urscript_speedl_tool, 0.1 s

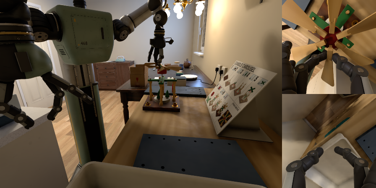R -221 130 270, 1 100 1, 74 -1 67, 23, tips 0 -21 145, 23 102 129, 0 19 147, -23 102 129. L 95 95 864, -7 100 7, 32 9 -94, 8, tips 0 15 145, 23 -83 143, 0 -10 147, -23 -83 143. Base. Camera 371, -2 32 95, 100 5 0

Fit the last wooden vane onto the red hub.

speedl(in_tool([0.000, 0.000, 0.000, 0.00, 0.00, 0.00]), a=5) # right
rq_move(209) # right
set_thumb([0.000, 0.000, 0.000]) # right
set_index([0.000, 0.000, 0.000]) # right
set_middle([0.000, 0.000, 0.000]) # right
set_ring([0.000, 0.000, 0.000]) # right
speedl(in_tool([-0.001, -0.005, 0.016, 0.00, 0.00, 0.00]), a=5) # left
rq_move(255) # left
set_thumb([0.000, 0.000, 0.000]) # left
set_index([0.000, 0.000, 0.000]) # left
set_middle([0.000, 0.000, 0.000]) # left
set_ring([0.000, 0.000, 0.000]) # left
set_base([0.000, 0.000, 0.00])
